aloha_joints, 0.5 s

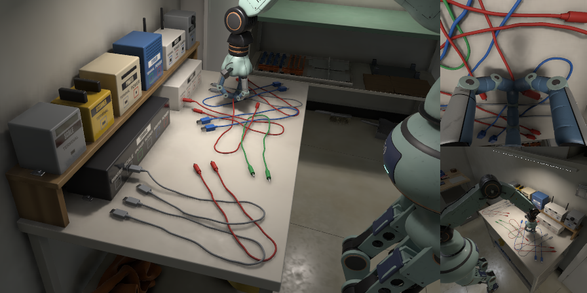R joints 19 49 85 3 40 20, 540 -186 33, 1 0 -100, 76 -65 1, 0, tips 0 -8 131, 7 4 131, -7 2 131. Torso joints 307. Base. Camera 324 915 565, 19 -82 -54, -97 -25 4
[0.326, 0.861, 1.479, 0.056, 0.699, 0.344, 0.00, 0.000, -0.008, 0.131, 0.007, 0.004, 0.131, -0.007, 0.002, 0.131, 0.307, 0.000, 0.000, 0.000]

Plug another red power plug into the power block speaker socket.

[0.300, 0.949, 1.304, 0.056, 0.771, -0.334, 0.17, 0.000, 0.012, 0.112, -0.020, -0.012, 0.099, 0.021, -0.012, 0.099, 0.307, 0.000, 0.000, 0.000]
